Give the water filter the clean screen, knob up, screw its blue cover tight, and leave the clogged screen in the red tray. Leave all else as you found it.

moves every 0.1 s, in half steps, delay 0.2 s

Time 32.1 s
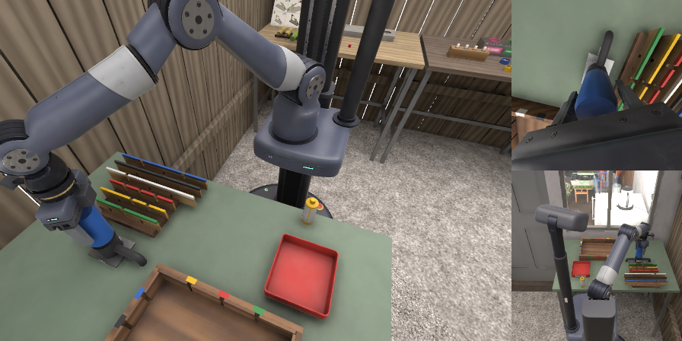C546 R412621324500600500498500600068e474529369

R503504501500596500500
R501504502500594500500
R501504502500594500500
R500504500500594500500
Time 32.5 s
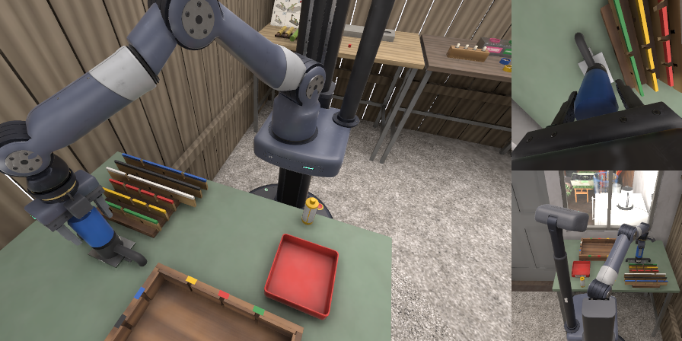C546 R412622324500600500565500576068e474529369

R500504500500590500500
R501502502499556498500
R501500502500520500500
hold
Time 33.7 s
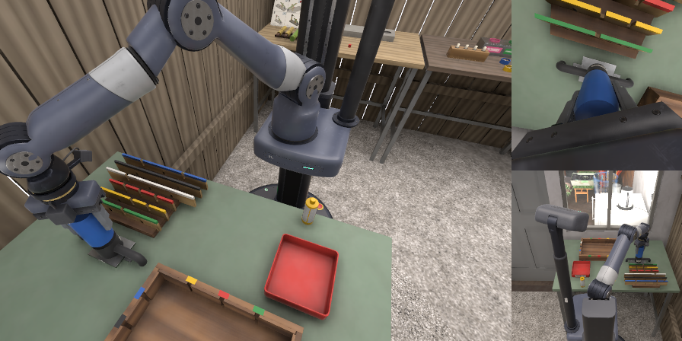C546 R412622324500600500598500517055e474529369

R503498501500406500500
R503496501500402500500
R503496501500404500500
R503494501500402500500
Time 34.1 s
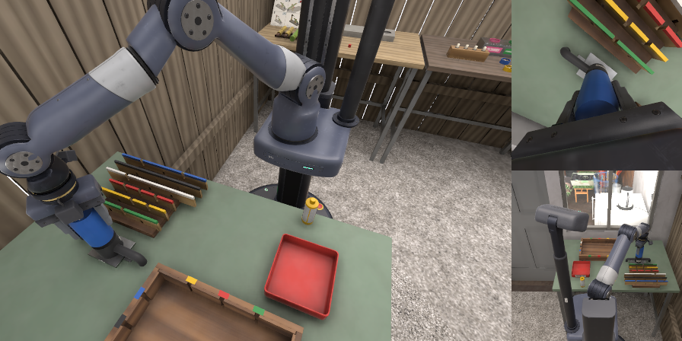C546 R412622324500600500575500567055e474529369

R503494501498404501500
R503494501498404501500
R503492501499402503500
R503492501498410501500
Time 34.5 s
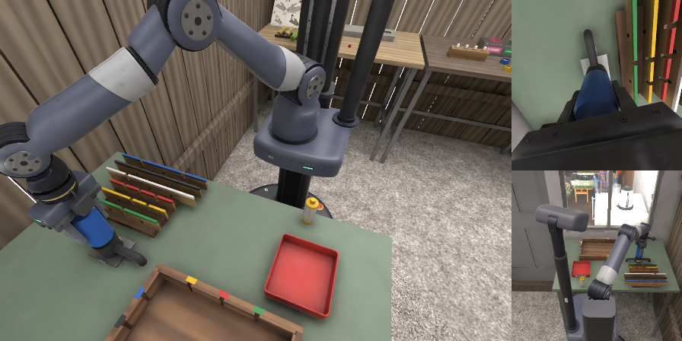C546 R412622324500600500503500600055e474529369

R501496502500444500500
hold
hold
R500502500500500500500
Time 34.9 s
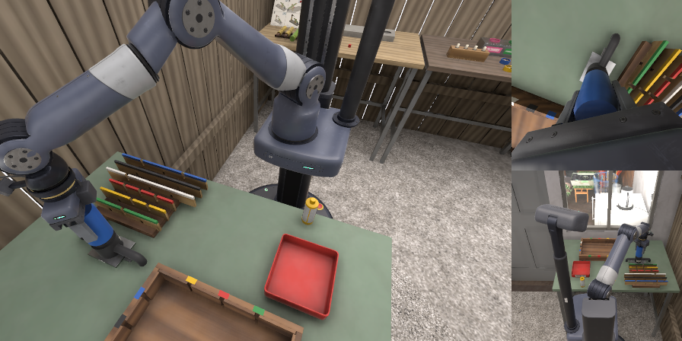C546 R412621324500600500460500592055e474528370

R500496500
R502466499
R502432499
R500408500
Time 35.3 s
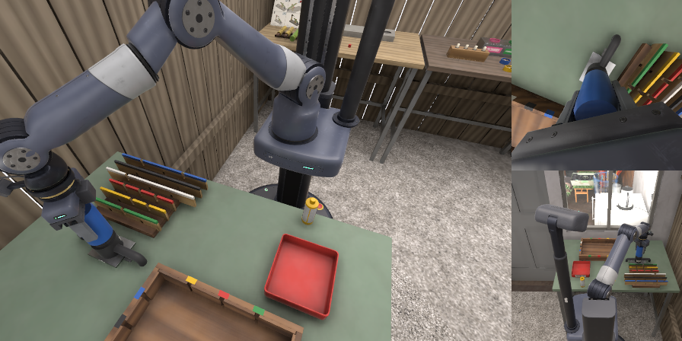C546 R412618324500600500460500592055e475527370

R502400495500498500500
R510414466500494500500
R519438434500488500500
R526472413500484500500
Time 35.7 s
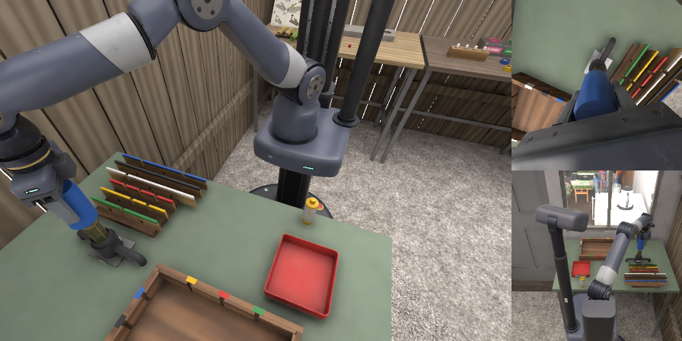C546 R413598321500600500458500591055e479522371

R529502403500484500500
R527538410500486500500
R523566427499488498500
R513590456499492498500
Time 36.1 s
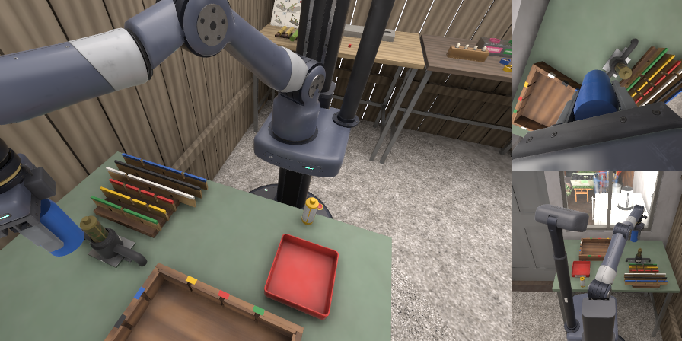C546 R419597301500600500448499586055e479533359

R504604483
R501610497
R500610500
R501598502
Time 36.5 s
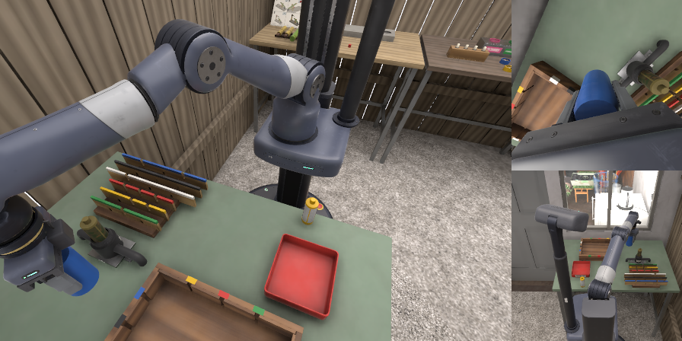C546 R420619295501600500445500584055e477543354

R501586502
R501560502
R501542502
R500518500
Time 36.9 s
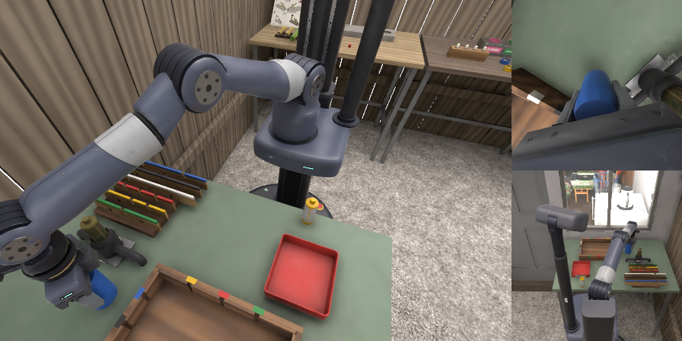C546 R420637295501600500445500584055e475551352

hold
hold
R501504502498500501512
hold
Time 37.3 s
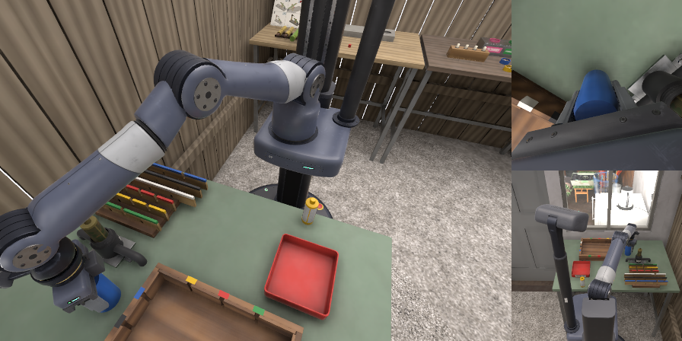C546 R420639295500600501445500584055e475552351

hold
hold
hold
hold
R500472500500500500496
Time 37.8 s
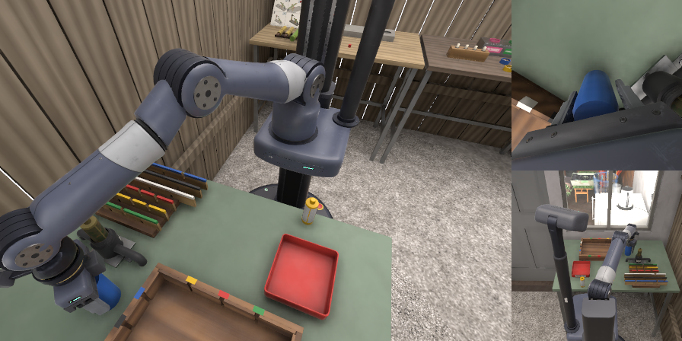C546 R420639295500600500445500584067e475551352

R500440500
R500418500
R501408502
R500404504
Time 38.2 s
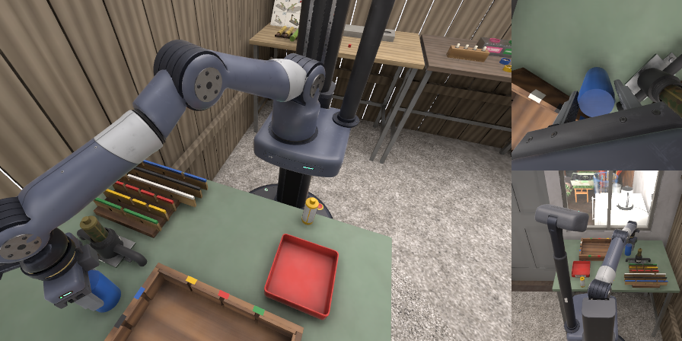C546 R420628295500600500445500584063e476546353

R496408512
R492420533500504500500
R486432557500510500500
R479458577502514499500
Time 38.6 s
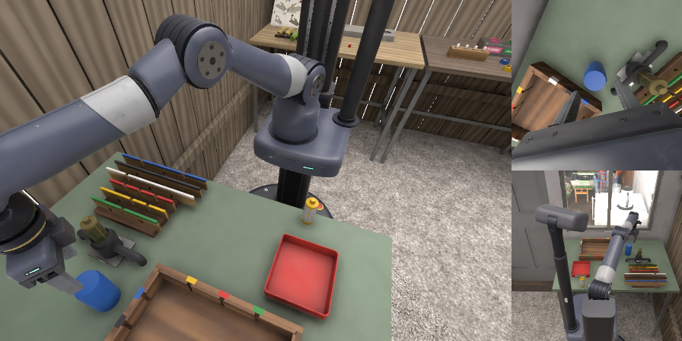C546 R419606300500600500447500585063e478536357

R474484587502514499500
R475506589500514500500
R478522586500514500500
R486550557500510500500
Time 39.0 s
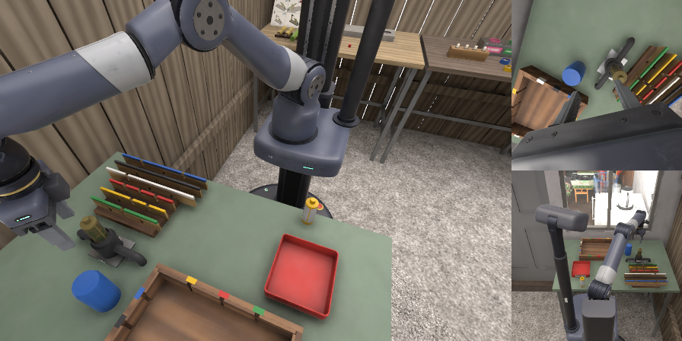C546 R414603316500600500456500590063e478525368

R494570524500506500500
R498568507
R501550502
R501528502
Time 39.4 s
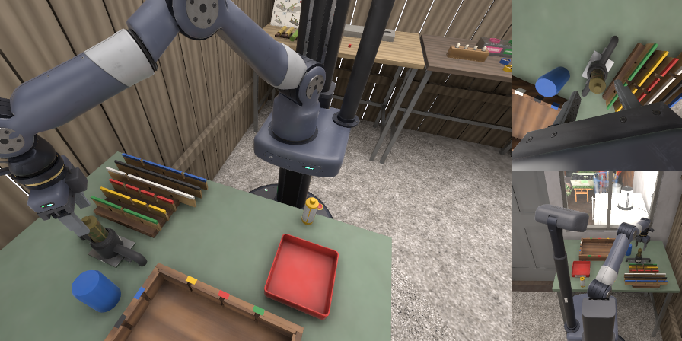C546 R412615324500600500461500592063e475526370

hold
hold
R502502499
hold
hold
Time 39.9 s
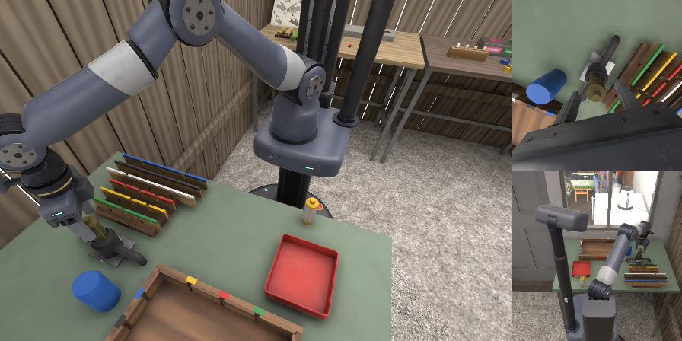C546 R412619324500600500460500592063e475527370

R501500502500500500465
hold
hold
hold
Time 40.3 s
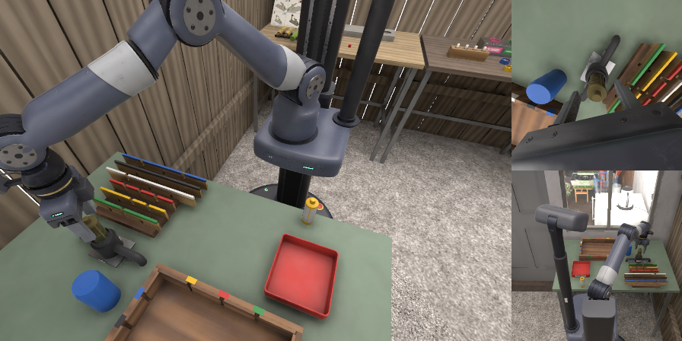C546 R412619324500600500460500592058e475527370

hold
R500502500
hold
hold
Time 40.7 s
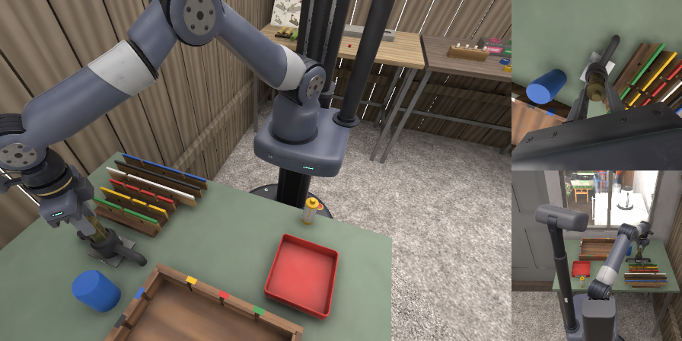C546 R412619324500600500460500592032e475527370

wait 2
R500468500500500500504
R504436500
R525424497500496500500
R551432493500492500500
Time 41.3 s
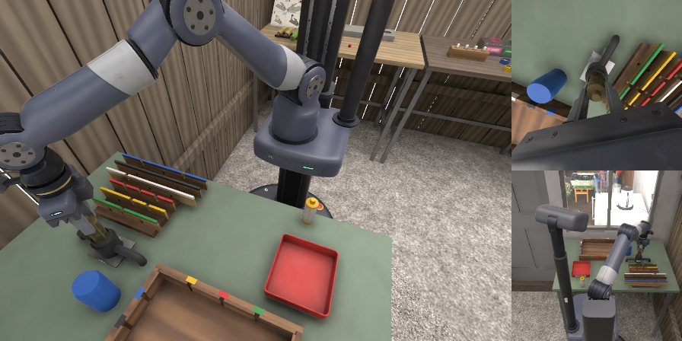C546 R412614324500600500460500592031e476525371

R577460489500488500500
R596488486500486500500
R606500484500484500500
R607500484499482498500
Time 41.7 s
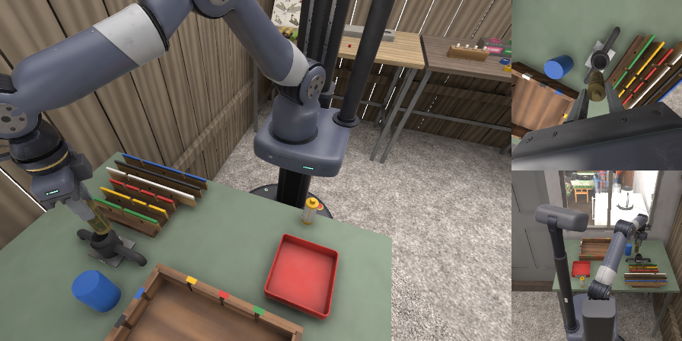C546 R425602322500600500454500589031e487514373

R604500485499482498500
R606502484500480500500
R604502485500480500500
R604500485499480498500
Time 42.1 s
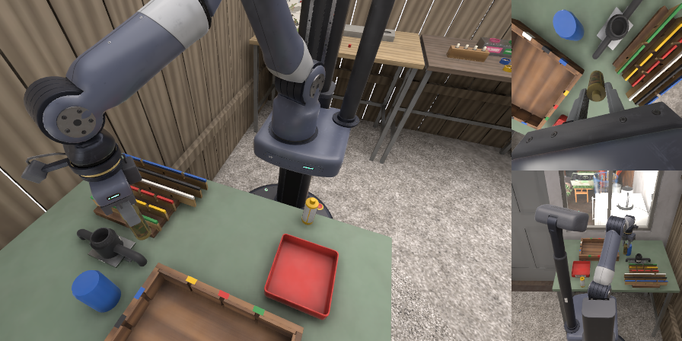C546 R448602318500600500442500582031e500505374

R606500484501478497500
R604500485502478499500
R606502484500476500500
R604502485499474498500
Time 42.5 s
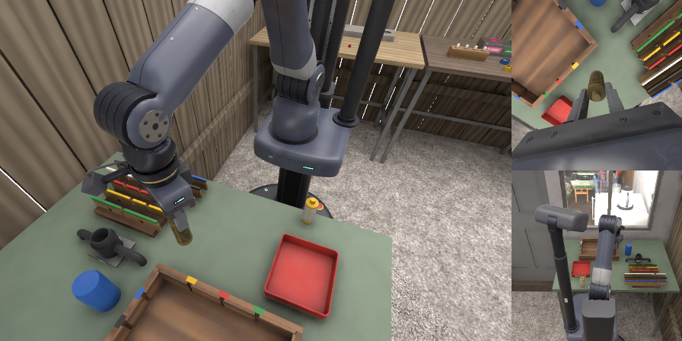C546 R471602314500600500430500571031e512500376

R604500485499474498500
R603500483499476498500
R603502483500474500500
R604502485500472500500
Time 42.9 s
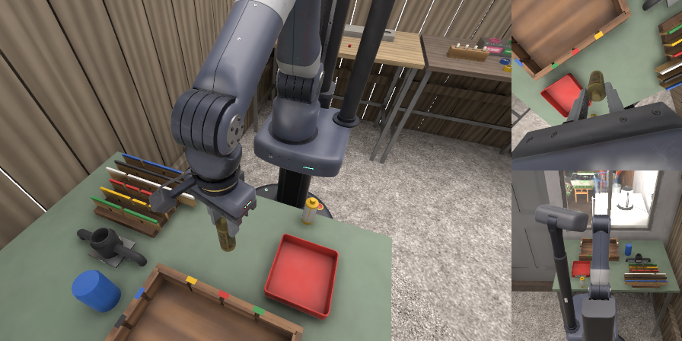C546 R497602310500600500416500555031e521497377

R604502485499472498500
R602508486499474498500
R592530488499476498500
R577554489499480498500
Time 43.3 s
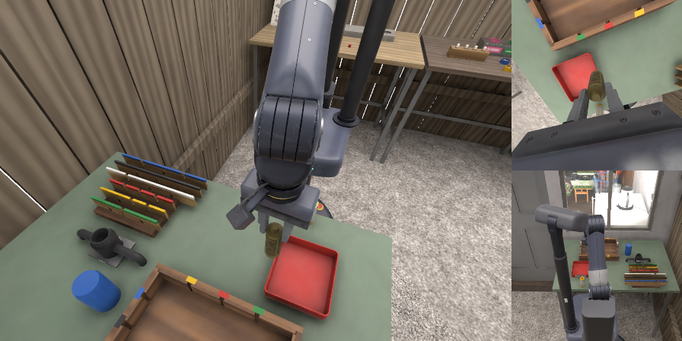C546 R517602307500600500408500538031e530497376

R545568493500488500500
R516568498
R503542501
hold
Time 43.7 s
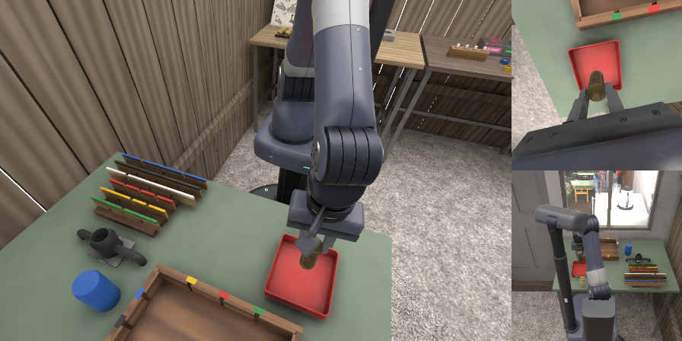C546 R531614305500600500404499526031e533501368

hold
R498502501
R498506501
R498520501
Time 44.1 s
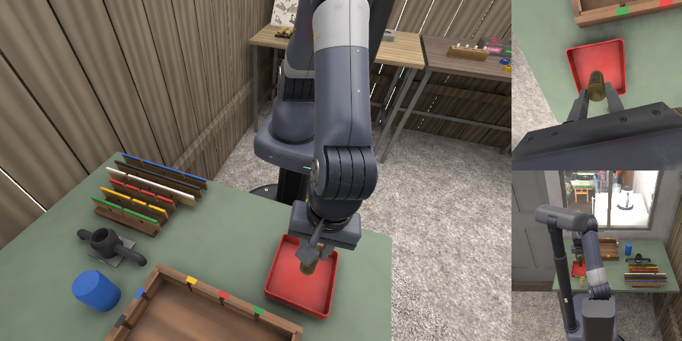C546 R531617305500600500404500526031e533501367

R498538501
R500546500
R501542502
R501532502
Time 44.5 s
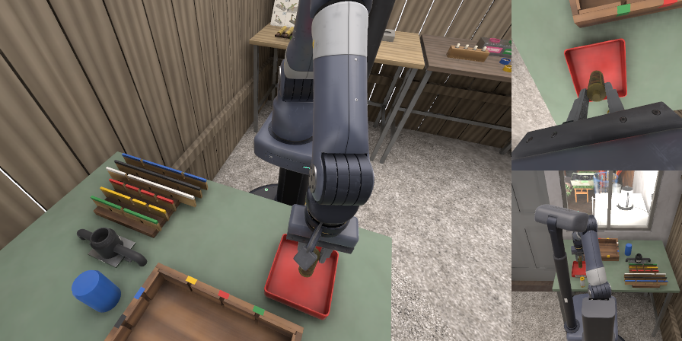C546 R531623305500600500404500526031e533504363

R500524500
R498514501
hold
hold
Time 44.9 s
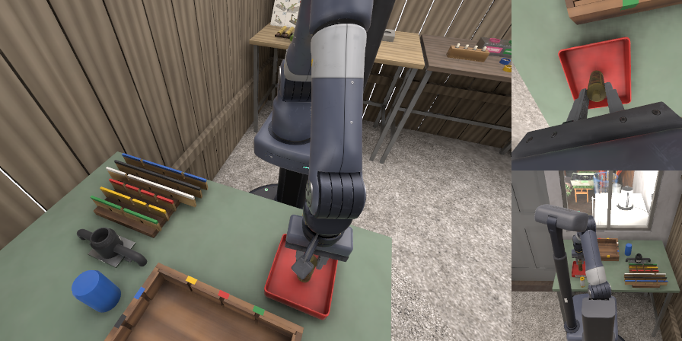C546 R531629305500600500404500526031e533506359

hold
R500502500500500500512
hold
hold
hold
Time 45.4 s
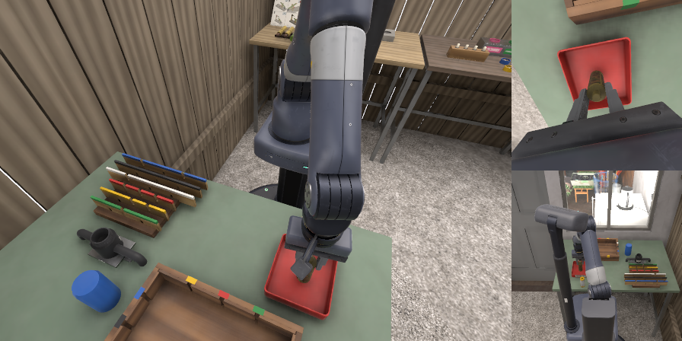C546 R531629305500600500404500526037e533506359

hold
hold
R501466502500500500519
R500434506
R507432534500498500500
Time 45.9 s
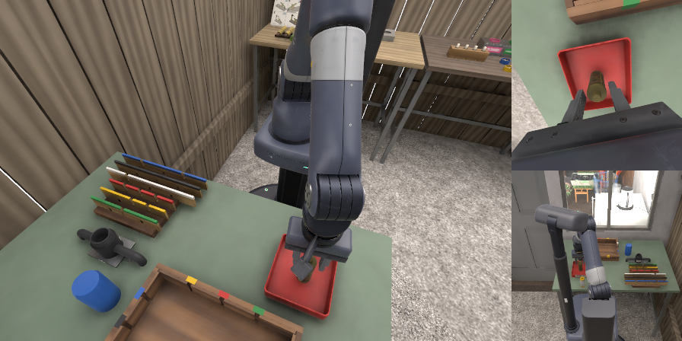C546 R531628305500600500404500526043e533505361

R515450565500496500500
R522474590500494500500
R525494602502492499500
R525502608502490499500
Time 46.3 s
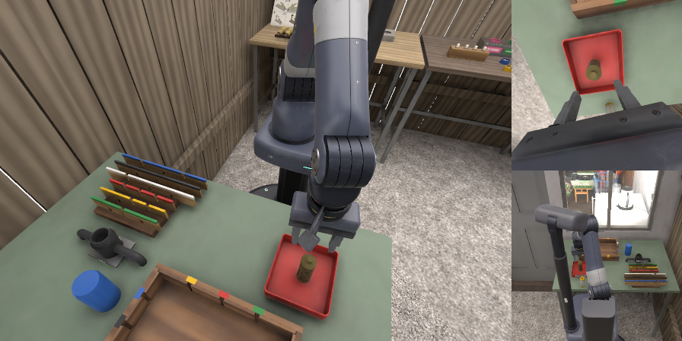C546 R533615315500600499403500524062e535496377

R526504604500490500500
R521514586500492500500
R515522565502494499500
R507516534502496499500
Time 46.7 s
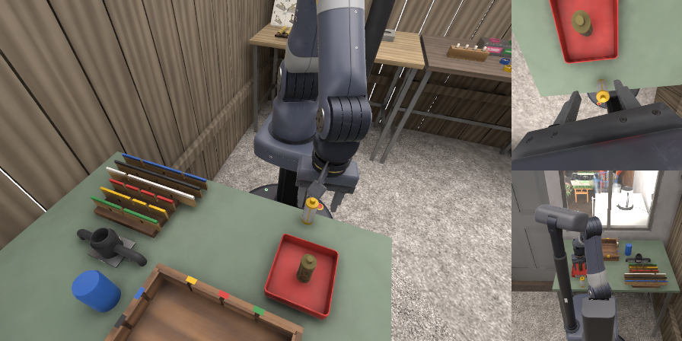C546 R539615337500600499402500517062e536491391

hold
hold
hold
hold
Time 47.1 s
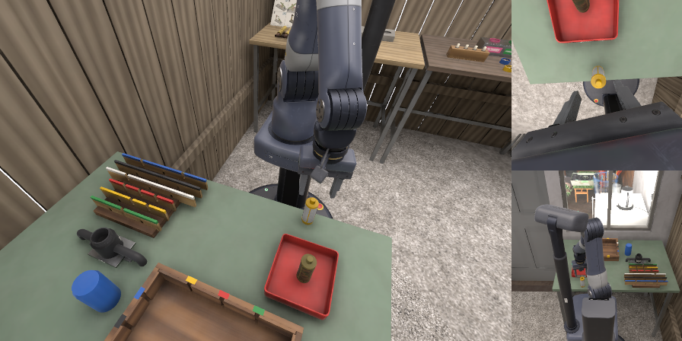C546 R540618343500600500401500515062e537491392

hold
R500504500
hold
hold
R498502501
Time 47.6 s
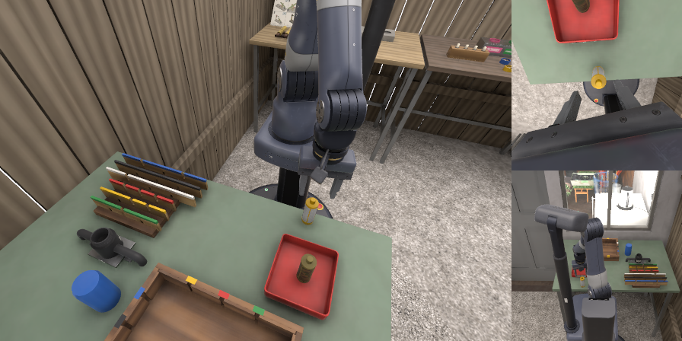C546 R540618343500600500401500515062e537491392

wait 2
R496526501500502500500
R493550503
R493556503500502500500
R496550501
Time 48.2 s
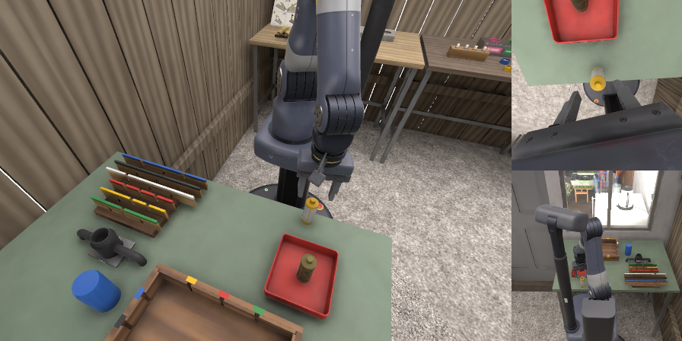C546 R539625344500600500401500516062e537492386

R501532502
R501512502
hold
hold
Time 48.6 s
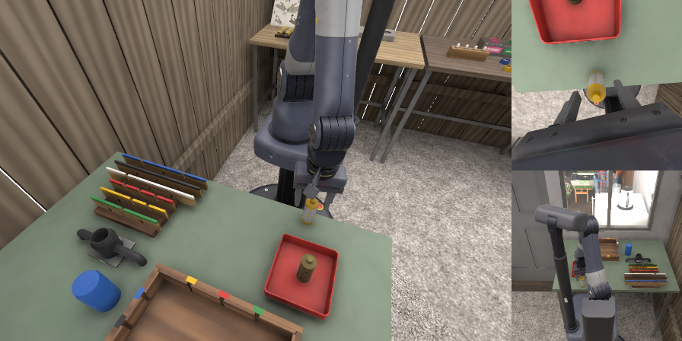C546 R539630344500600500401500517062e537495379

R500500500500500500467
hold
R498502501
hold
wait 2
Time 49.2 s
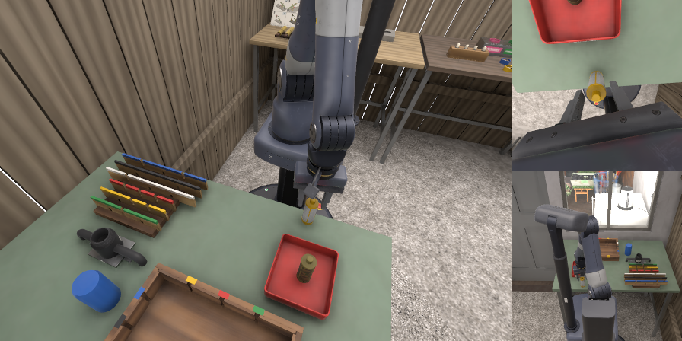C546 R539630344500600500401500517039e537495379

hold
hold
R500502500500500500497
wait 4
R500468500500500500495
R500432500
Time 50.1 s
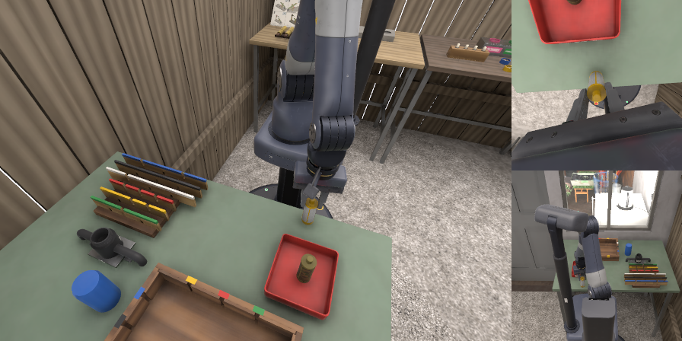C546 R539630344500600500401500517032e537495379

R498410501
R491404499500504500500
R464416495500514500500
R435434489500526500500
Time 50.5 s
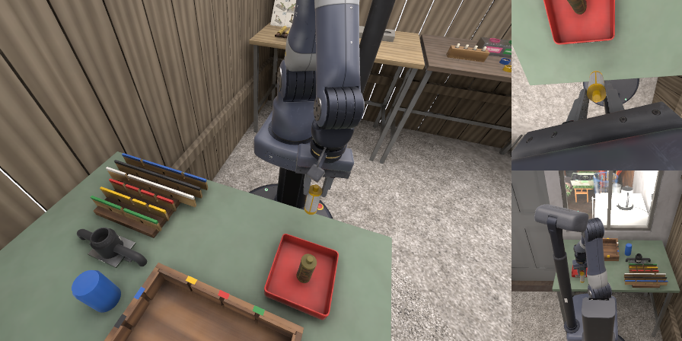C546 R538612344500600500402500518031e536489399

R412464485502534499500
R399488484500538500500
R393502484501538502500
R393504484501536502500
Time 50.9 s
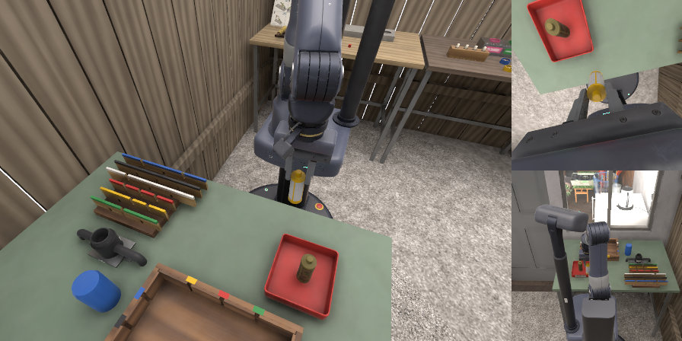C546 R521602341501600500408501540031e533489404

R390506483501534502500
R393506484501530502500
R392504482501530502500
R392504482501528502500
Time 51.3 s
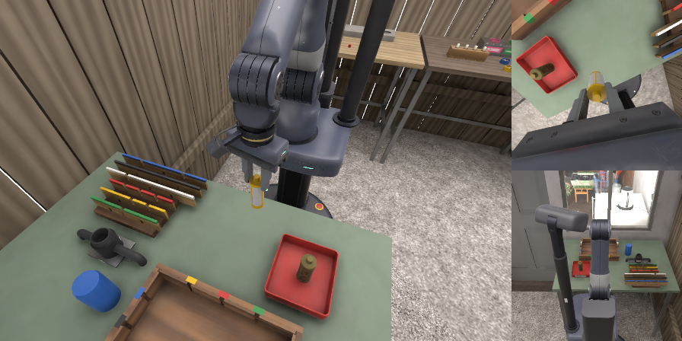C546 R498602337501600500421501562031e526490396

R393506484501524502500
R393506484498522501500
R393504484498522501500
R395504483501520502500
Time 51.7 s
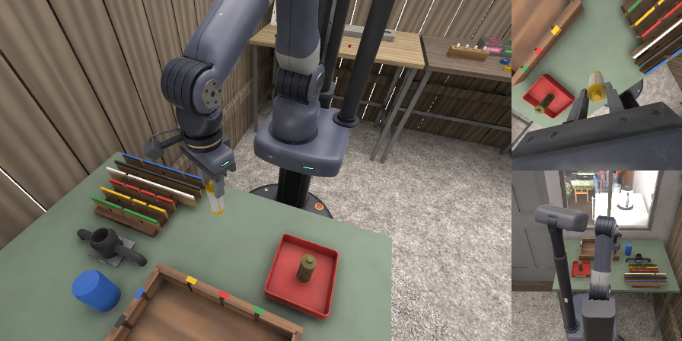C546 R475602333501600500435501576031e515494388

R393504484501518502500
R395504483500516500500
R395502485500516500500
R397502484501514502500
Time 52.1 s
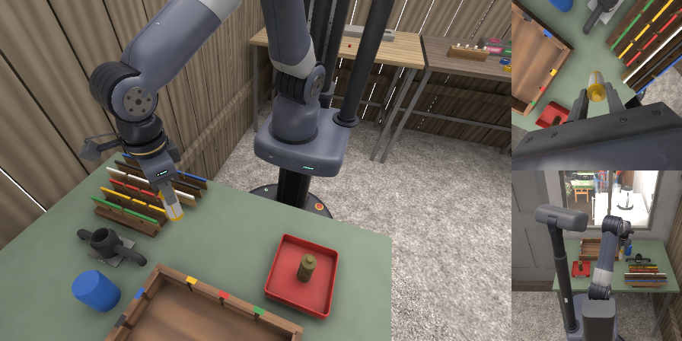C546 R451602330501600500446501584031e502501381

R397502484499512503500
R397504482499512503500
R395504483500512500500
R400510485500510500500
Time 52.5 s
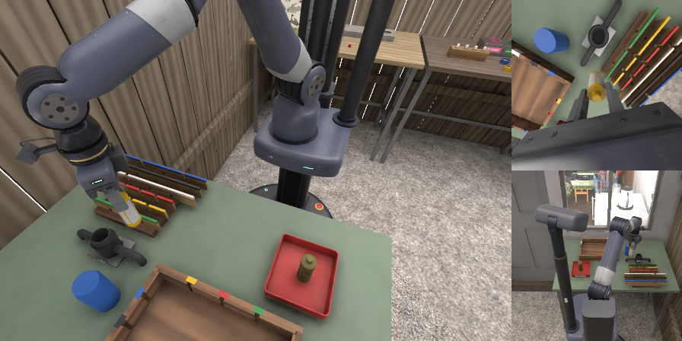C546 R429602326500600500455500589031e488511376

R429530489
R461546494499504503500
R484536498
hold
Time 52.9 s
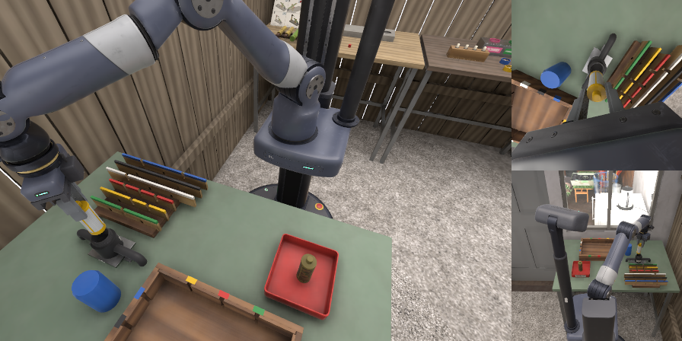C546 R412608324500600500460500592031e477524371

hold
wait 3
R502500499
hold
hold
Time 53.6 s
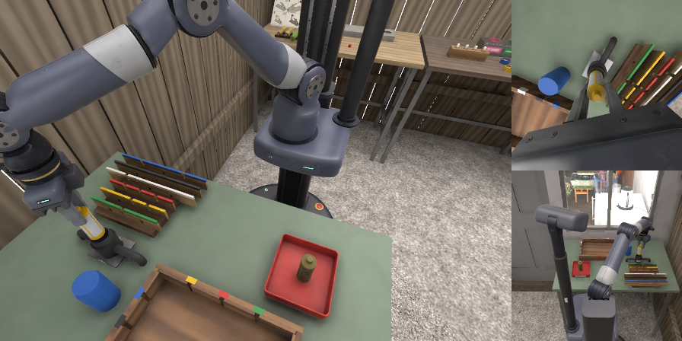C546 R412609324500600500460500592031e476524371

hold
R500520504
R500538504
R500548504
R501544502
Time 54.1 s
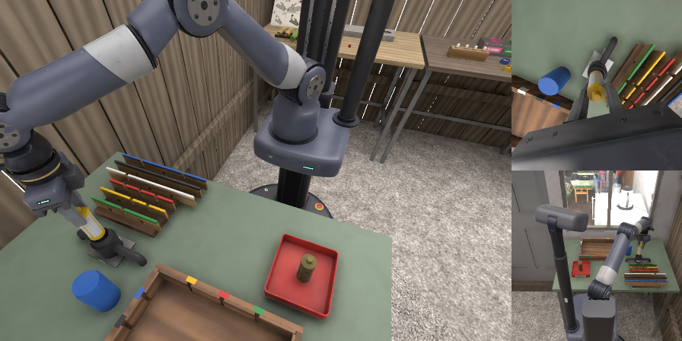C546 R412612324500600500460500592031e476525371

R501528502
hold
hold
R501504502502500499512
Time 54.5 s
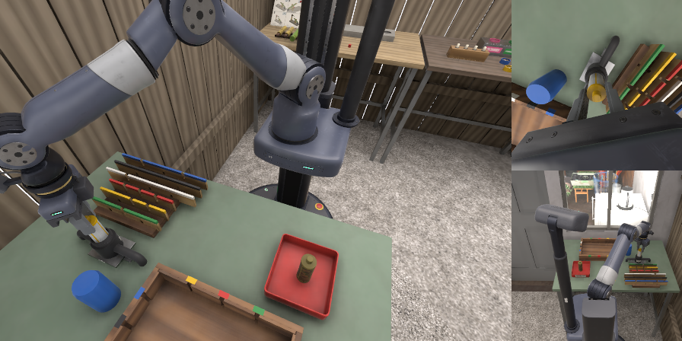C546 R412619324500600500460500592031e474527370

hold
R502504499500500500500
hold
hold
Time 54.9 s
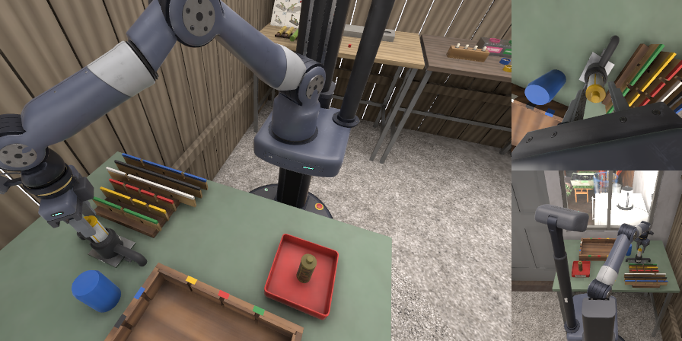C546 R412619324500600500460500592043e474528370

hold
R501468502500500500540
R501438497
R507432474500496500500
R518448446500490500500
